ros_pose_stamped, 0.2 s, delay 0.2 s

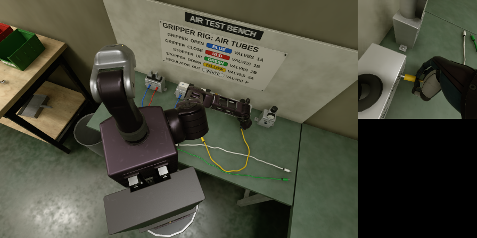R 198 -556 34, 47 4 -88, -71 -57 -41, 0, tips 12 30 90, 17 46 92, 6 37 53, -8 36 47, -19 35 43. Base. Camera -171 -39 1046, 44 -16 -89, -32 -95 1
pose: {position: {x: 0.1976, y: -0.5563, z: 0.0337}, orientation: {x: -0.862, y: 0.444, z: -0.207, w: 0.129}}
gripper: {position: 0.0000}
thumb: {thumb_x: 0.0120, thumb_y: 0.0304, thumb_z: 0.0901}
index: {index_x: 0.0165, index_y: 0.0459, index_z: 0.0920}
middle: {middle_x: 0.0057, middle_y: 0.0375, middle_z: 0.0528}
ring: {ring_x: -0.0081, ring_y: 0.0356, ring_z: 0.0471}
little: {little_x: -0.0186, little_y: 0.0349, little_z: 0.0427}
base: {forward: 0.0000, left: 0.0000, turn_left: 0.000}

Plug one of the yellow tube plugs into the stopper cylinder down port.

pose: {position: {x: 0.2042, y: -0.5584, z: 0.0344}, orientation: {x: -0.862, y: 0.444, z: -0.207, w: 0.129}}
thumb: {thumb_x: 0.0160, thumb_y: 0.0434, thumb_z: 0.0831}
index: {index_x: 0.0185, index_y: 0.0338, index_z: 0.0840}
middle: {middle_x: 0.0057, middle_y: 0.0375, middle_z: 0.0527}
ring: {ring_x: -0.0082, ring_y: 0.0357, ring_z: 0.0470}
little: {little_x: -0.0180, little_y: 0.0349, little_z: 0.0431}
base: {forward: 0.0000, left: -0.0001, turn_left: 0.000}
